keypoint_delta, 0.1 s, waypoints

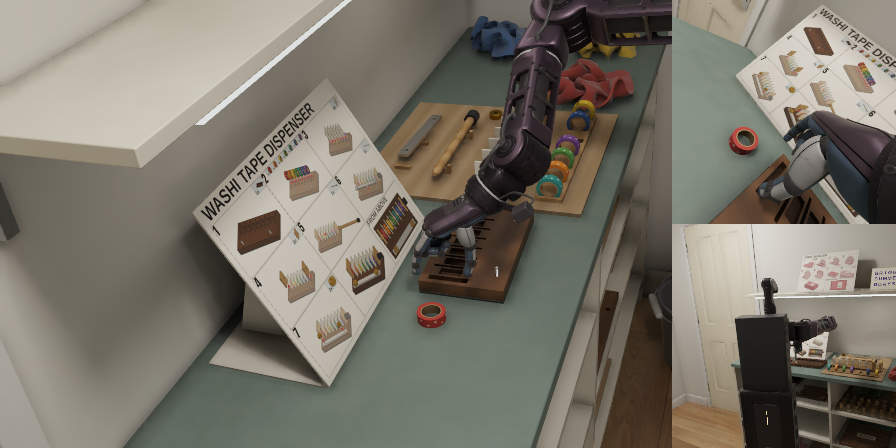R 58 733 1012, -17 98 -8, -99 -17 0, 43, tips 13 1 104, 12 77 105, 5 37 62, -8 34 55, -18 33 50. Base. Camera 785, -7 53 85, 99 14 0

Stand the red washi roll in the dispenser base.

R502503449478494585478491538t500499500i500499500m500500499r500500500l500500500 B500500500
